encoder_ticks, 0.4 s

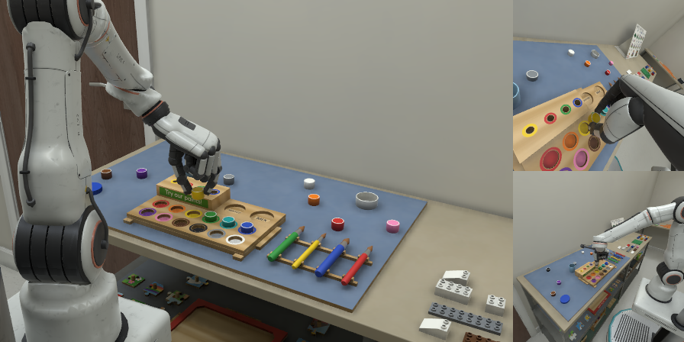R joints -21 7 119 -64 73 95, 539 36 99, 1 -1 -100, 34 -94 1, 12, tips 21 42 176, 22 87 178, 10 64 89, -15 61 79, -31 59 73. Torso joints 493. Base. Camera -509 -580 677, 84 37 -41, 41 -91 1
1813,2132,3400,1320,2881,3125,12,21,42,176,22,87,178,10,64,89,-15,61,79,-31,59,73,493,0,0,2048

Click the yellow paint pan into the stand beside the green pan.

1798,2158,3419,1328,2852,3171,0,22,55,173,23,74,174,9,64,90,-15,61,79,-30,59,73,493,0,0,2048
